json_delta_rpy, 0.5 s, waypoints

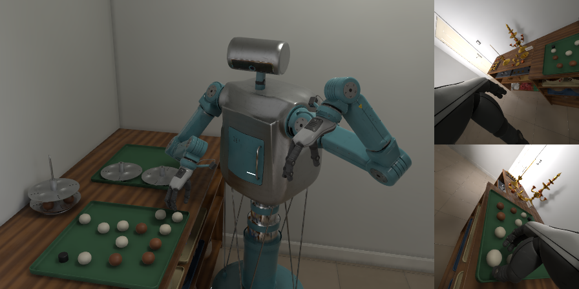R 405 -59 73, 0 0 -100, 98 18 0, 45, tips 15 17 124, 22 77 125, 4 77 125. L 358 440 402, 0 0 -100, -100 0 0, 96, tips 15 12 123, 21 -106 124, 4 -106 125. Base. Camera 1117 1003 841, -59 -71 -38, -77 63 2

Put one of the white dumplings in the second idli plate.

{"right": {"position": {"x": 12.3, "y": 1.9, "z": -45.9}, "rotation": {"roll": 0.2, "pitch": 0.5, "yaw": 0.0}, "grip": 0.38, "thumb": {"thumb_x": 0.0, "thumb_y": 5.0, "thumb_z": 0.0}, "index": {"index_x": -1.0, "index_y": -4.0, "index_z": 0.0}, "middle": {"middle_x": 0.0, "middle_y": -4.0, "middle_z": 0.0}}, "left": {"position": {"x": 0.0, "y": 0.0, "z": 0.1}}, "base": {"forward": -0.2, "left": 0.0, "turn_left": 0.0}}
